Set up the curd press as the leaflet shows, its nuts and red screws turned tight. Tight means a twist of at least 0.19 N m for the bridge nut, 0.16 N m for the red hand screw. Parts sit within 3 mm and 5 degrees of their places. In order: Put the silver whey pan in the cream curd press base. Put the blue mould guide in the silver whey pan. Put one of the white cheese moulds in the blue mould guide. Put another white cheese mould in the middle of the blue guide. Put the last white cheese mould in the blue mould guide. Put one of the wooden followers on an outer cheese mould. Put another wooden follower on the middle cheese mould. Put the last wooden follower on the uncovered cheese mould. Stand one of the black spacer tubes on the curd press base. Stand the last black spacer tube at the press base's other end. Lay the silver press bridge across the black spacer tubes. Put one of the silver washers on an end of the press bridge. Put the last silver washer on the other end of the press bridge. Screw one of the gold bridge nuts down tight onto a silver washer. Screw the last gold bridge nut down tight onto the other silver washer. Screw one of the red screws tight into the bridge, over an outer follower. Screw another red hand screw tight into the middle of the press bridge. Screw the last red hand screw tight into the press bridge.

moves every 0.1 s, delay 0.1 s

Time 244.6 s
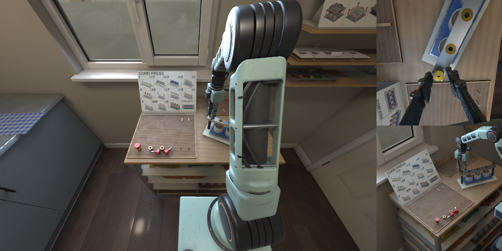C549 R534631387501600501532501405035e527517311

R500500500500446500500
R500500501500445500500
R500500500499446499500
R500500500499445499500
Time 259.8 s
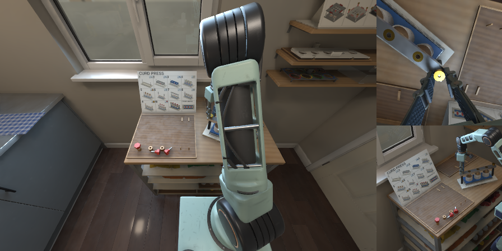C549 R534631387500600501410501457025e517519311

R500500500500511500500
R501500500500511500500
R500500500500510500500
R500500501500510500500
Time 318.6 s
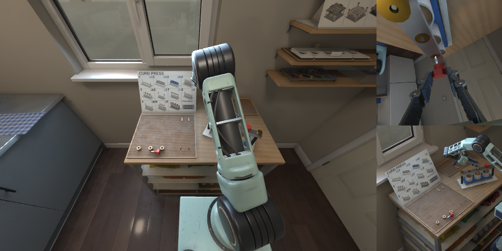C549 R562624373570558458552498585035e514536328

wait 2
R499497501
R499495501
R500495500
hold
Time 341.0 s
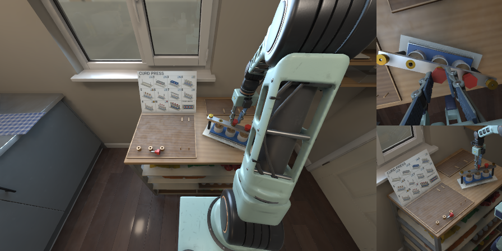C549 R566627371501600501600499493030e540511301

R499500499501555501500
R499500499501554500500
R499500499501554501500
R499500499501556501500e486503504
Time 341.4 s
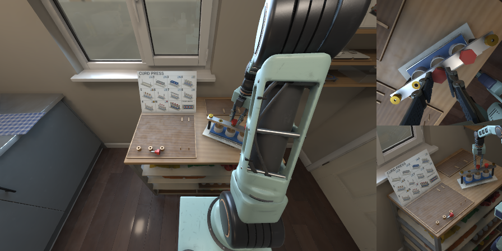C549 R566628371501600501563500423030e535511302

R499501499501555500500
R499501499500555500500
R499501499501555500500
R499501500501555500500
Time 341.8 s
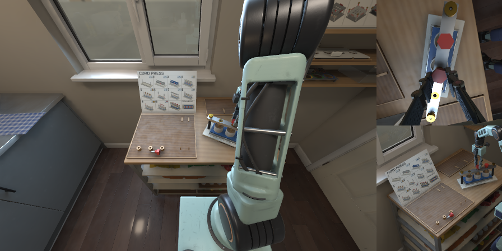C549 R566627371500600501486501401030e529513305

R499501500500554500500
R499501500500555500500
R499501500501555500500
R499501500500555500500
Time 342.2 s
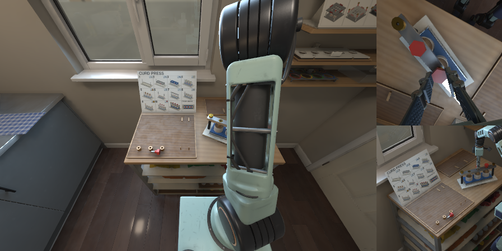C549 R566628371500600501418501443030e524515307

R500500500500551500513
R500500500500532500500
hold
hold
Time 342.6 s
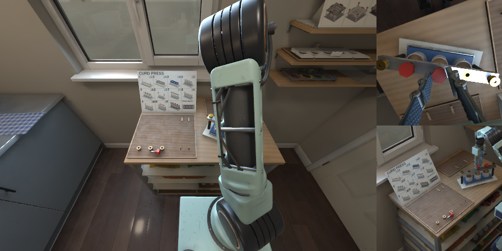C549 R566628371500600501400500508041e518517309

R500500500500496500500
R500500500500477500500
R500500500500457500500
R501500500500447500500
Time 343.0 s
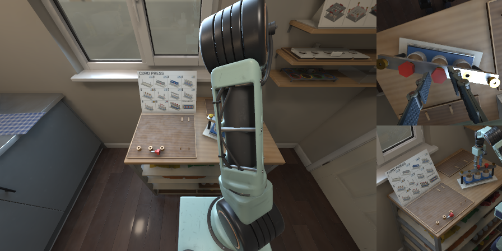C549 R565628371500600501400500496043e519516309

R500500500500446500500
R500500500500445500500
R500500500500445500500
R500500500500446500500
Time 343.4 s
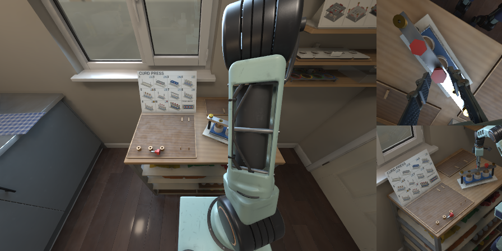C549 R566628371500600501434501424043e526514306

R500500500500446500500
R500500500500445500500
R500500500500444500500
R500500500500445500500
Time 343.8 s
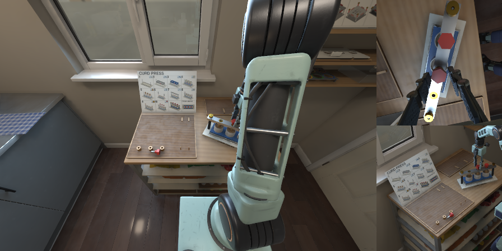C549 R566628371500600501510501400043e532512304

R500500500500446500500
R500500500500445500500
R500500500500445499500
R500500500500446499500
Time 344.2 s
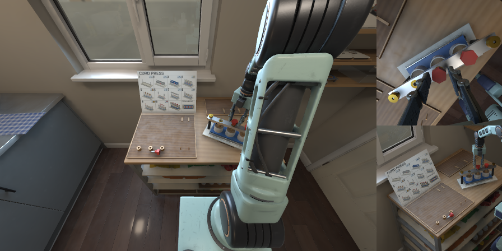C549 R566628371500600501580501440043e537511302

R500500500500446500500
R500500500500445500500
R500500500500446500500
R500500500500445500500
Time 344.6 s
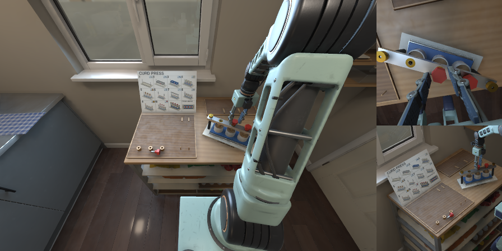C549 R565628371500600501598500518043e541511300

R500500501500446500500
R500500500500446499500
R500500500500445499500e505500499
R500500500500445500500
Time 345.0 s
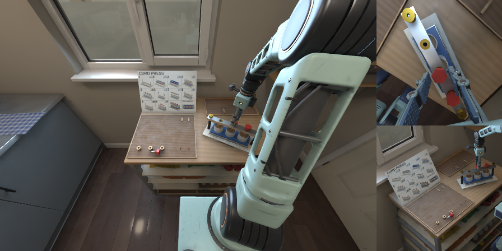C549 R565628371500600501554499584043e546510299

R500500500500445500500
R500500500500446499500
R500500500500449499500
R500500500500468500500
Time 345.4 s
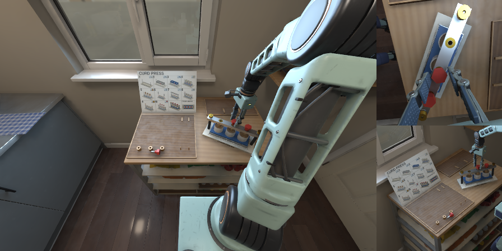C549 R565628371500600501475499597043e549511298

R500500500500489500500
R500500500500498500500
hold
hold
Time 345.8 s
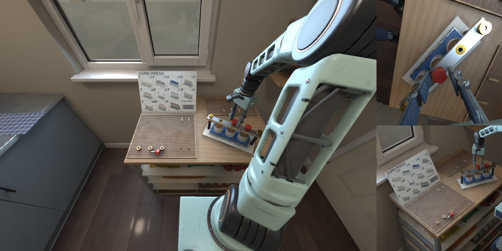C549 R566628371500600501448499586043e550511298

R500500500500501500477
hold
R500500500500500500500
hold
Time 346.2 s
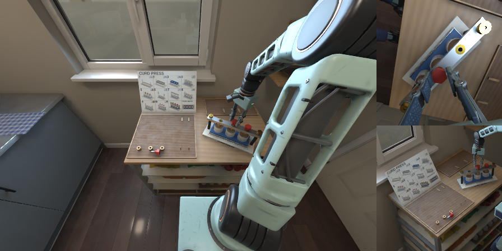C549 R566628371500600501449499586032e550511298

hold
hold
R500499500500523500500
R500499500500546500500
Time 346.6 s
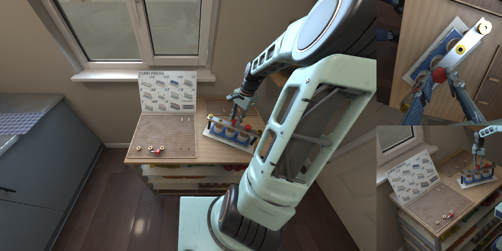C549 R566628371500600501449499586031e551511298

R500499500500554500500
R500499500500554501500
R500499500500554501500
R500499500500555500500
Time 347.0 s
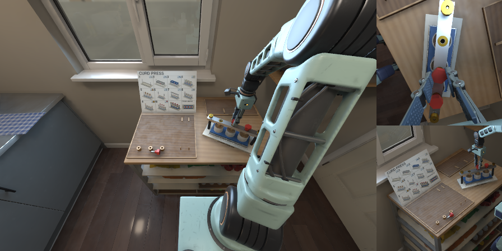C549 R566628371500600501520499598030e547511299

R500499499500555500500
R500499499500555500500
R500499499500554500500
R500499499500554501500
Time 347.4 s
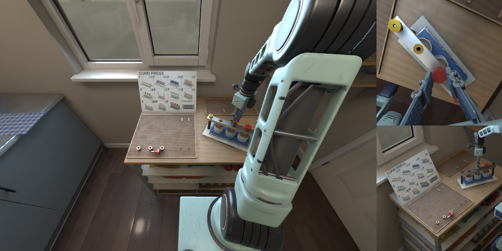C549 R566628371500600501586499551030e543511300

R500499499500555501500
R500499499500554500500
R500499499500555500500
R499499499501555501500
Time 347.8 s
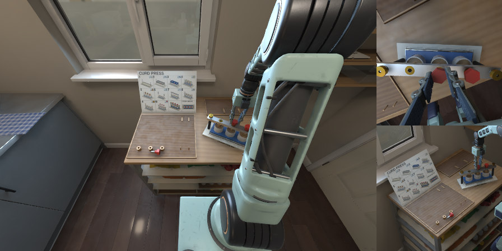C549 R566628371501600501596500473030e538511302

R499499499501554501500
R499499499500555500500
R499499499500555500500
R499499499501554500500
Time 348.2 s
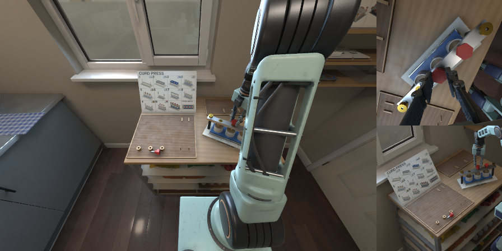C549 R566628371501600501546500411030e534512303

R499499499501555500500e485503504
R499499499501554500500
R499499500501555500500
R499499500501554500500
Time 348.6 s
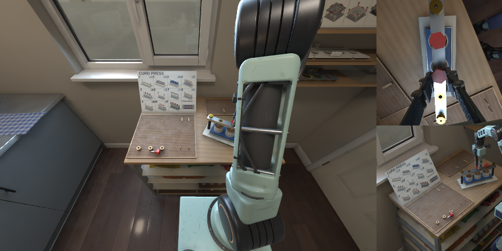C549 R566629371500600501466501406030e528513305

R499499500501554500500
R499499500500554500500
R500499500500555500500
R500499500501550500513
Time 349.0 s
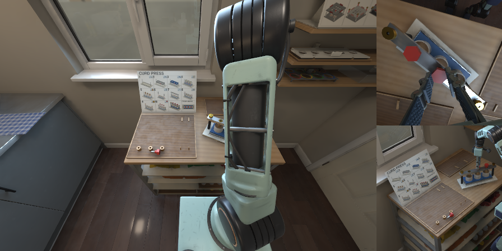C549 R565629371500600501408500461030e522515308

R500499500500532500500
R500499500500512500500
hold
R500500500500496500500
